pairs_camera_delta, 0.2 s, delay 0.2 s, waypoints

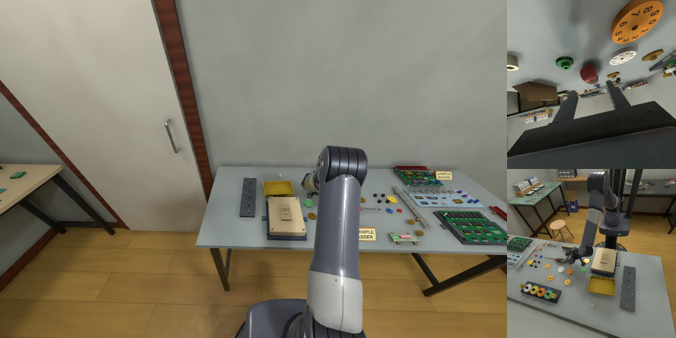R 433 161 817, 82 45 35, 2 -64 77, 56. Base. Camera 1505, 0 -77 -64

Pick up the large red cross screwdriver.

position x=+19 y=+23 z=+19 | base forward=+0 left=+0 turn_left=+0.0
